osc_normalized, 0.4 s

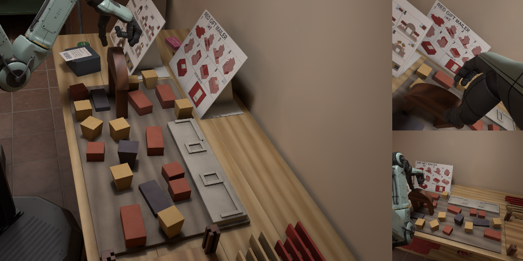R 268 421 291, 0 0 -100, 71 70 0, 70, tips 20 12 149, 30 101 150, 8 101 150, -13 49 80. Base. Camera 941 -586 926, -25 73 -64, 90 41 12

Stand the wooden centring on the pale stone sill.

[-0.008, 0.005, -0.310, 0.000, 0.000, 0.000, 0.05, 0.001, 0.036, 0.000, 0.000, -0.049, 0.000, 0.000, -0.044, 0.000, 0.000, 0.000, 0.000, 0.000, 0.000, 0.000]
